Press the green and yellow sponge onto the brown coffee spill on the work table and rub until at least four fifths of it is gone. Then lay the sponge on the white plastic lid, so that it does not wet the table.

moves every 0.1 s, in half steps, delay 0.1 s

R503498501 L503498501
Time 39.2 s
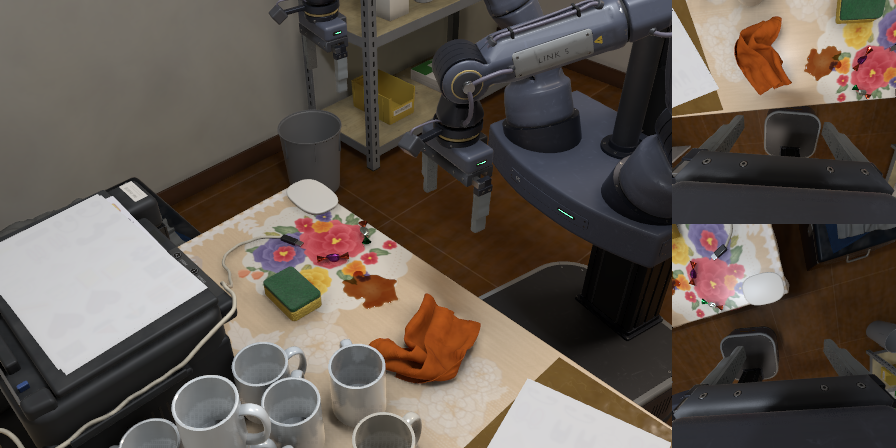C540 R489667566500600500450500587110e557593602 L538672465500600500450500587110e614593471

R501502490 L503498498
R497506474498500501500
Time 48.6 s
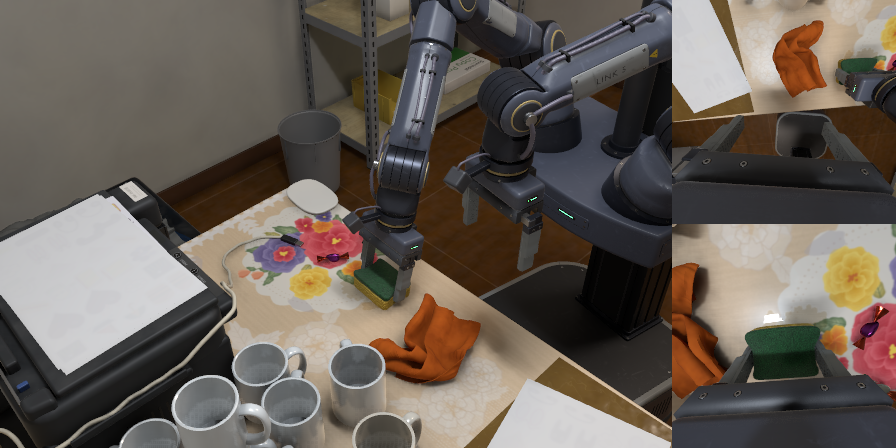C540 R511721475483598487439500580079e542618541 L551672443500600500450500587110e624592466

R480500525
R462500514
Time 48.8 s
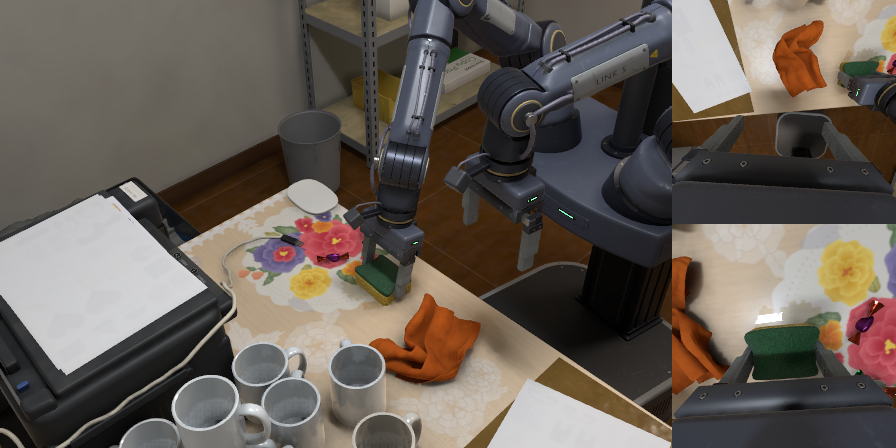C540 R510722477483598487439500579079e541617543 L551672443500600500450500587110e624592466

R453500501
R454502487
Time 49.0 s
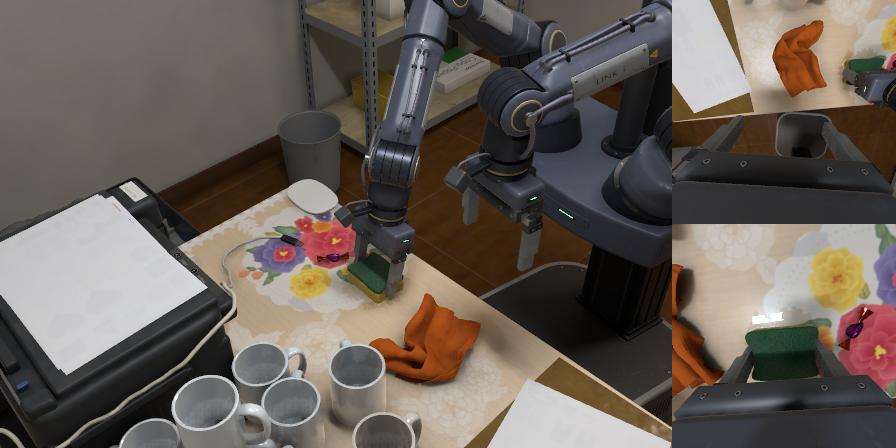C540 R506721478484598487439500579079e540618545 L551672443500600500450500587110e624592466

R462500478
R483500473
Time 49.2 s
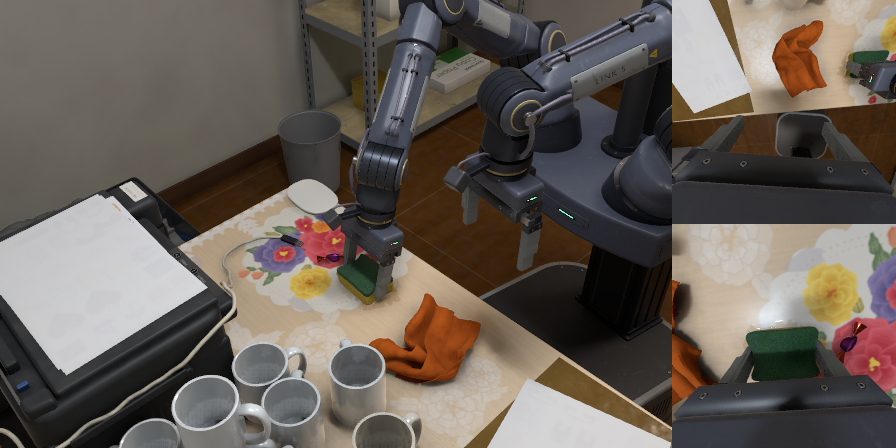C540 R502722476484598488439500580079e538620544 L551672443500600500450500587110e623592466

R501500474
R523500480
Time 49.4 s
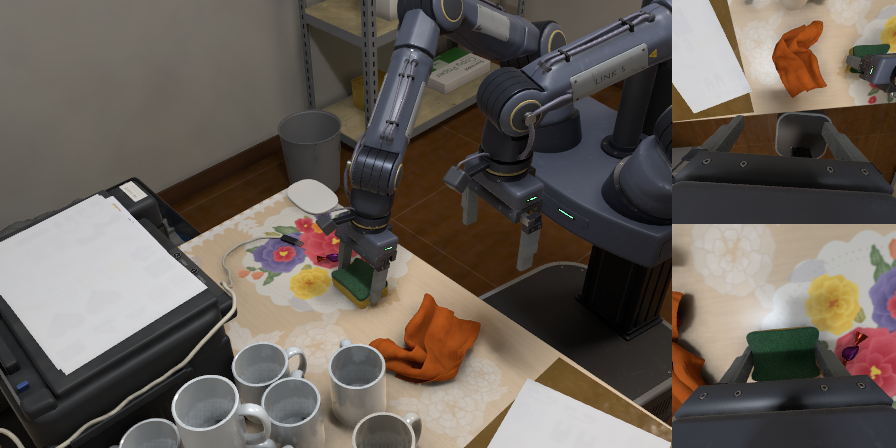C540 R500722474484598488439500580079e537623542 L551672443500600500450500587110e623592466

R540500489
R549500502
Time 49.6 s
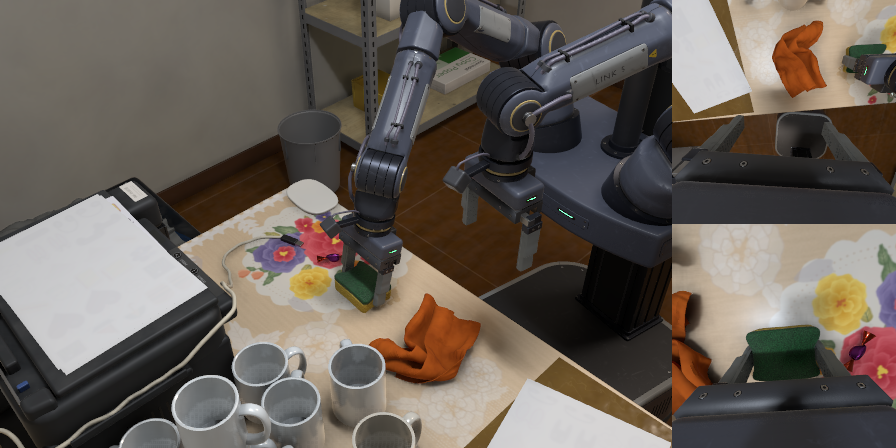C540 R503722472483598488440500580079e538623541 L551672443500600500450500587110e623592466

R550500516
R537500525
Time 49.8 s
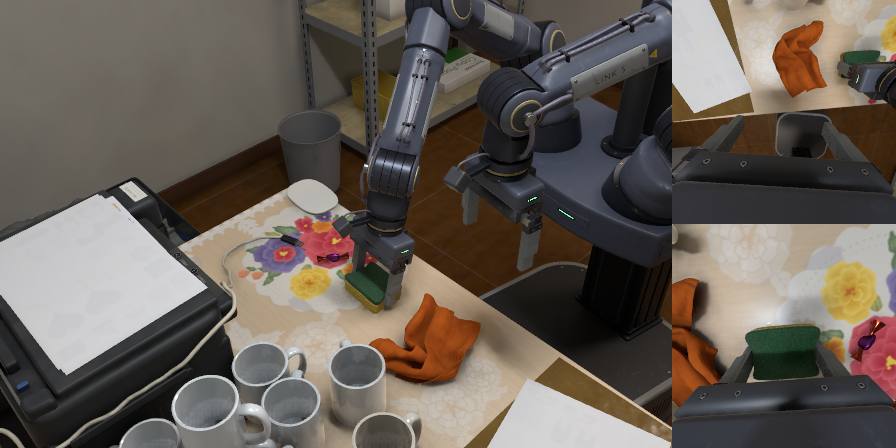C540 R507721472483598487439500580079e540621540 L551672443500600500450500587110e624592466

R521500529
R498500529
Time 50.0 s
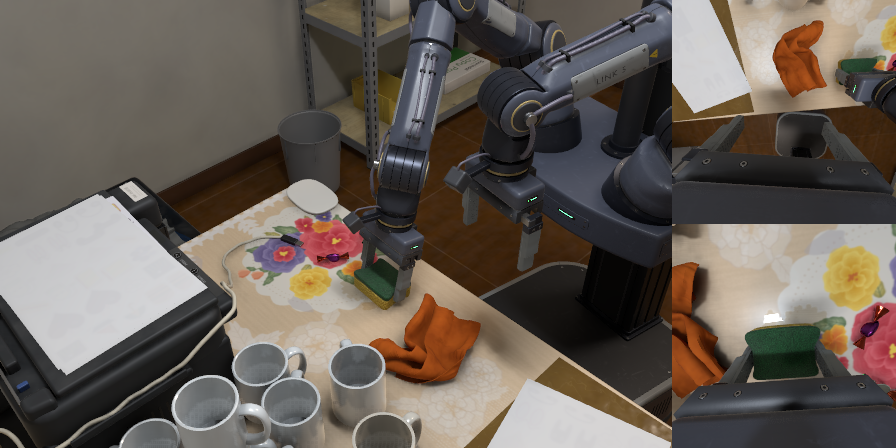C540 R511721475483598487439500580079e542618541 L551672443500600500450500587110e624592466

R479502523
R461502513
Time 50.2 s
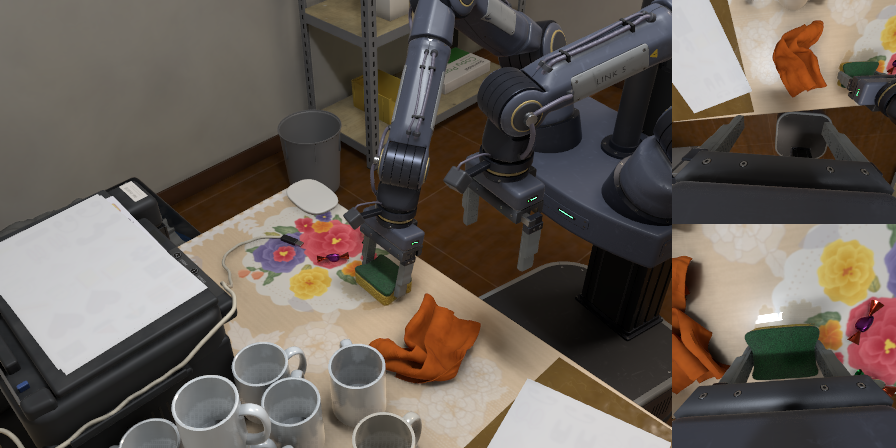C540 R510721477483598487439500579079e542617543 L551672443500600500450500587110e624592466

R454500503
R466500501
